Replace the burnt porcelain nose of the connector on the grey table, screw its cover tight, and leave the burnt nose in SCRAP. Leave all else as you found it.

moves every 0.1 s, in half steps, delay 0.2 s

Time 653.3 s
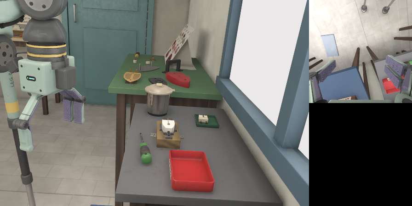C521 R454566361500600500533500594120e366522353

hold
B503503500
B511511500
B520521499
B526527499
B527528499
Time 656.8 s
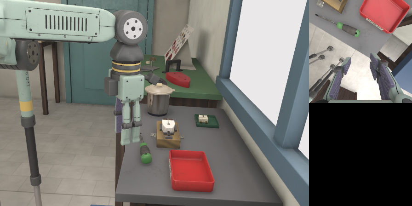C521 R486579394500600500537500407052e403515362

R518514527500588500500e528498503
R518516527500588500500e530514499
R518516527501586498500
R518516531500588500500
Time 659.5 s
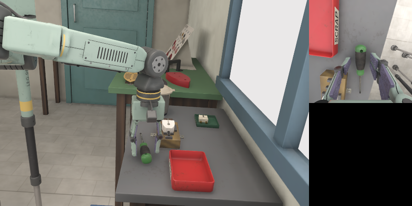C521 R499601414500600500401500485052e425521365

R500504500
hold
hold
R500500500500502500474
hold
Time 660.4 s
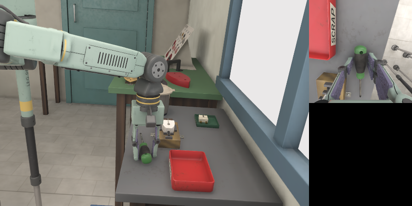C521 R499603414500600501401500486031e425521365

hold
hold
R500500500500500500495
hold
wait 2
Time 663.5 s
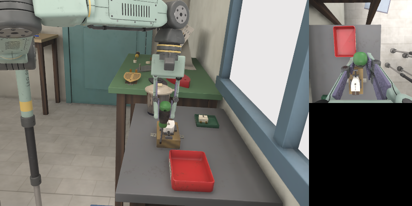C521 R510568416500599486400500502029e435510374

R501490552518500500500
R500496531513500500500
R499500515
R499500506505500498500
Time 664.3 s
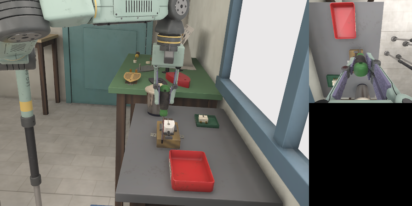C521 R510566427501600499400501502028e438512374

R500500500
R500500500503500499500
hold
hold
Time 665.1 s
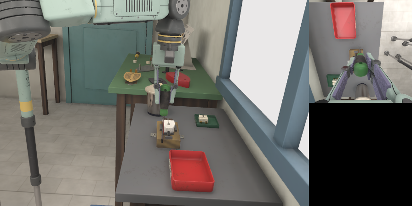C521 R510563427500600500400500502028e437512374

R509448527500506500500
R515462547500506500500
R521484566500506500500
R522498573500506500500
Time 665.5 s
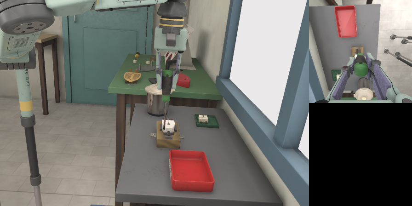C521 R512553432500600501400500505028e440507378

R516510557500504500500
R510512534
R505508513
hold
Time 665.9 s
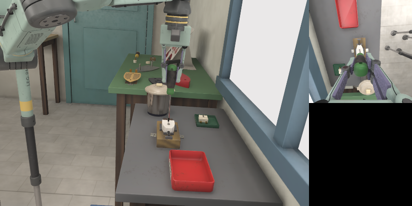C521 R515554443500600500400500508028e448505384

R500500500500502500500
hold
hold
hold
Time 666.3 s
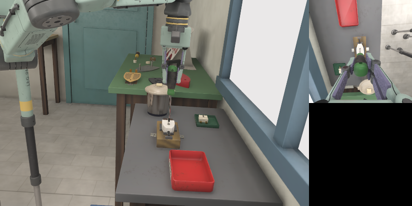C521 R516555444500600501400500509028e448505384

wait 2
R500504500
R500508500498500499500
R500512500
R500510500500494500500
R501508498500466500500
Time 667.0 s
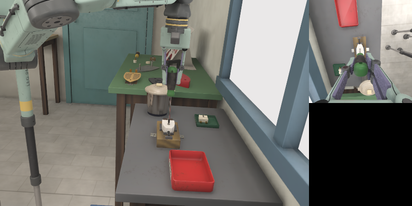C521 R516556444501600500400501509028e448505384

R501504498500432500500e512532493
R503504499500406500500
R504504497500392500500
R504504497500384500500
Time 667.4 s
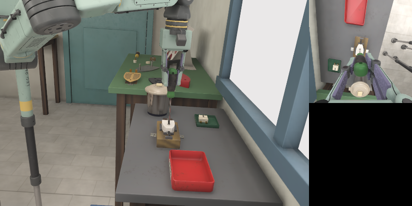C521 R516557444500600500405500470028e450510383

R503504499500384500500
R504504500500384500500
R504504500500384500500e508512502
R504504500500384500500
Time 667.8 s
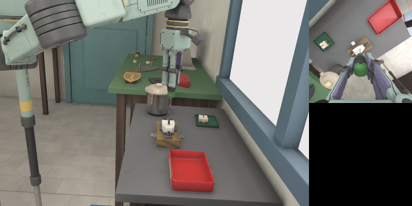C521 R516557443500600500456500410028e453516383

R504504502500384500500e503508499
R504504502500384500500e500500500
R503504504500384500500
R501504503501382498500e500500500
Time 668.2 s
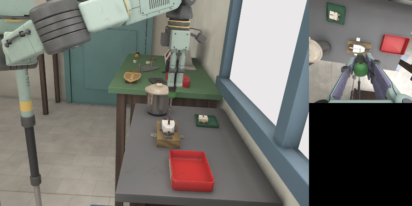C521 R517557444500600500524500403028e454517383

R501504503502384501500e498498499
R501504503502384501500
R500504504500384500500e501496503
R500504504500382500500
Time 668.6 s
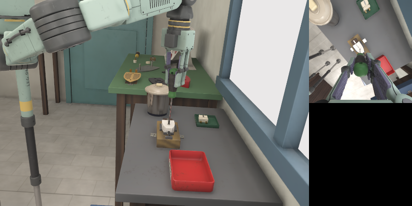C521 R517556444500600500591500459028e454517383

R498504504502384501500e501506498
R498504504502382501500e498498499
R496504503502382501500
R496504503500384500500e496498498
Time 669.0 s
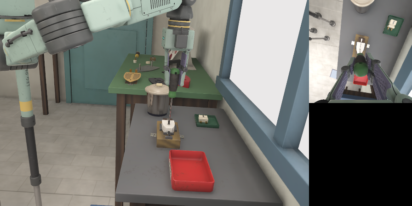C521 R517556445500600500592500539028e454517384

R497504501500382500500e496498498
R496504500502382501500
R496504500502384501500e497502496
R496504498500384500500e497500496
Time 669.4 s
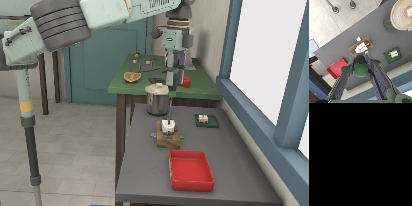C521 R516556445500600500536500593028e454517383

R496504498500384500500
R498504499500396500500
R499504497499412502500
R500504500500446500500
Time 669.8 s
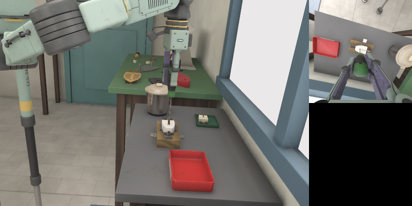C521 R516556445500600500459500591028e454519383

hold
hold
hold
R500496500500504500500
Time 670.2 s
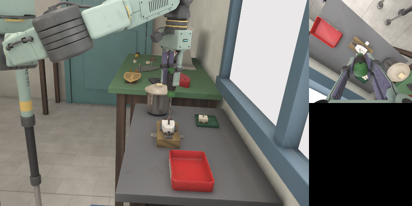C521 R516556445500600500439501579028e455521383

R501492498500514500500
R501492498502540501500
R502496501502570501500
R504498502500596500500
R503500504500608500500
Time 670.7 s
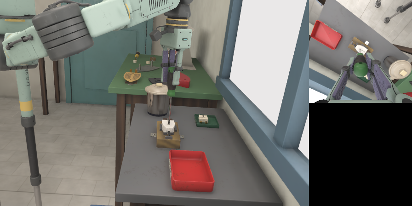C521 R516555445500600500449500586028e455520383

R504498502500614500500e486460506
R503500499500616500500
R503498499500618500500
R503500499500618500500
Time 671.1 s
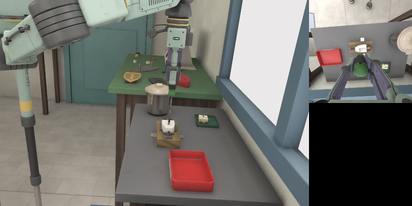C521 R517555445500600500529500596028e452511384

R504500497500616500500e497494501
R504500497500618500500
R504500497503618499500e501506498
R502498496500620500500e496498498
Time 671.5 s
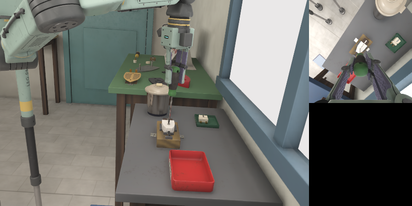C521 R517555445500600500590500544028e451508385

R500500496500618500500e499502497
R500500496500618500500e498496499
R499500497500616500500e499504497
R499500497500618500500e498500499
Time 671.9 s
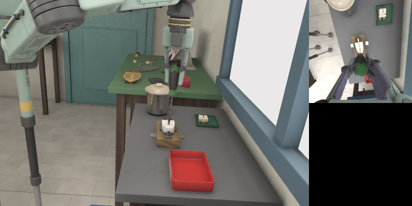C521 R517555444500600500593500464028e450508385

R499500497500616500500e496494500
R497500496500618500500e496498498
R496500498500620500500e497502496
R496500498500618500500e500506496
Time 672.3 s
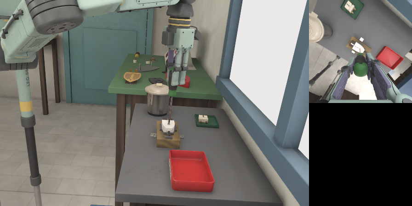C521 R517555443500600500537500407028e450507384

R496498500500616500500e498498499
R496500500500614500500e501504498
R497500501500608500500
R497500501500590500500e497496501
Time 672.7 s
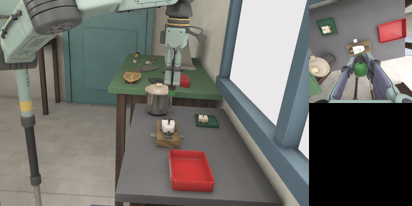C521 R516555443500600500457500410028e449508384

R497498501500556500500
hold
hold
hold
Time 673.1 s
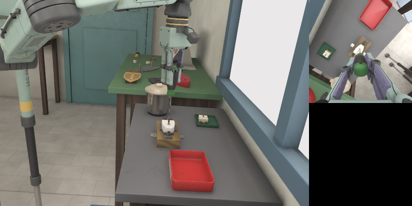C521 R516555443500600500417500444028e449507384

R502504501
R501506503
R499508502
R499508502
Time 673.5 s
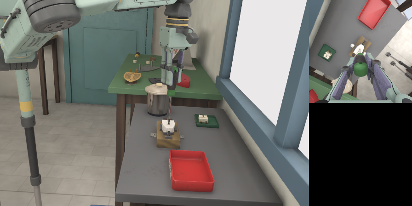C521 R516556443500600500417500444028e449507384

R500506500
R500504500
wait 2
R503504499500466500500
R504502497500430500500e514532494
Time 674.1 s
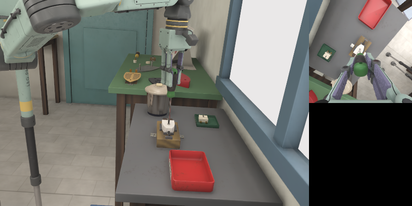C521 R516556444501600500417500444028e449507384

R505502498500400500500
R504504500500388500500
R504502502500382500500
R504502502500382500500
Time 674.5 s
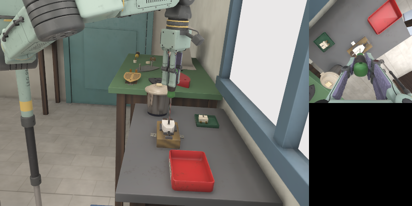C521 R516556443500600500446500416028e451512383

R504504502502380501500e504512500
R504504502502380501500
R503502504501380498500e503506499
R503504504500382500500e500498500
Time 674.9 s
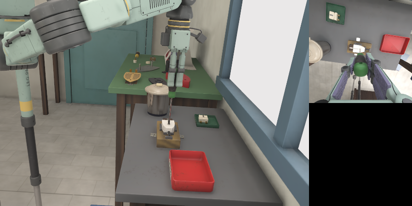C521 R517556444500600500524500403028e454517383

R502504505500382500500
R500502504500380500500e500500500
R500502504502380501500e498498499
R499504502503382499500
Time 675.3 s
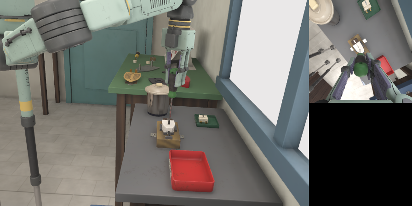C521 R517556444500600499593500463028e455517384

R498502504503382499500e498500499
R498502504500382500500
R498502504500382500500e496492500
R497504501500382500500e495496497
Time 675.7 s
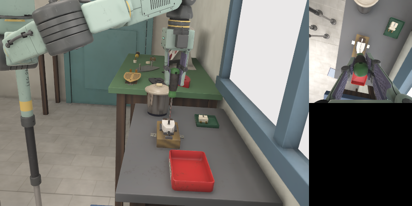C521 R517556445500600500590500544028e455517384

R496502500502380501500
R496502500502382501500e496500496
R498504499500380500500
R496504498500382500500e502512496
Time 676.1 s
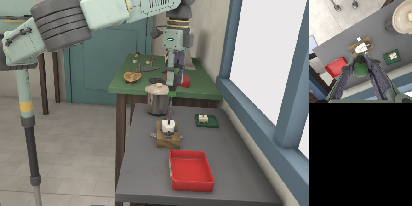C521 R516556445500600500529500596028e454517384

R498502499500392500500
R498502499502410501500
R500496500500450500500
R500492500500490500500
